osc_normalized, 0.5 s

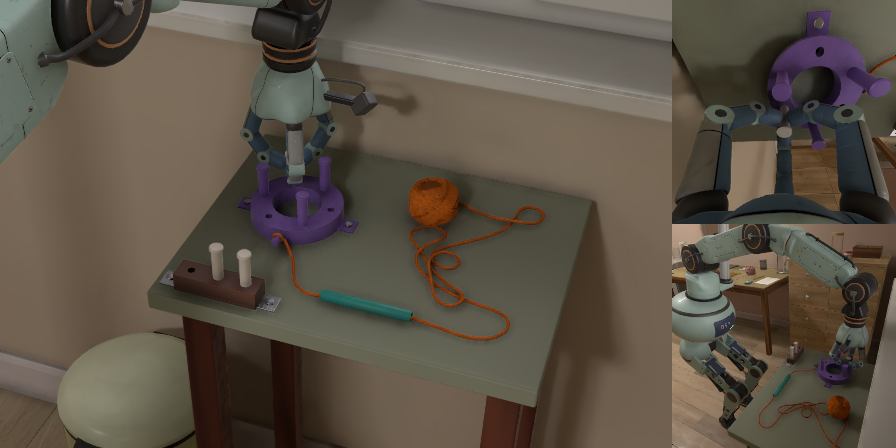R 643 -118 36, 0 0 -100, -83 56 0, 7, tips 0 -11 131, 10 6 131, -10 6 131. Base. Camera -333 -488 777, 75 24 -62, 31 -95 1

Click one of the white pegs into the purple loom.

[0.002, -0.003, 0.017, 0.000, 0.000, 0.000, 0.78, 0.000, -0.089, 0.036, 0.110, 0.065, 0.065, -0.106, 0.062, 0.065, 0.000, 0.000, 0.000]
